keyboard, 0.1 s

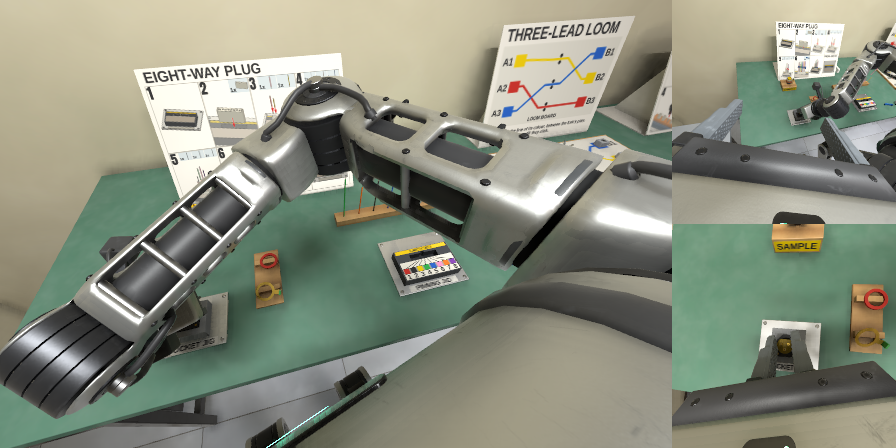R -248 376 141, -27 84 48, 86 -1 50, 20. L -373 57 -90, 7 51 86, 99 8 -12, 110. Base. Head -29 50. Camera 444, 0 77 64, 100 0 0

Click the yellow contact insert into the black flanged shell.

R> f2 x20
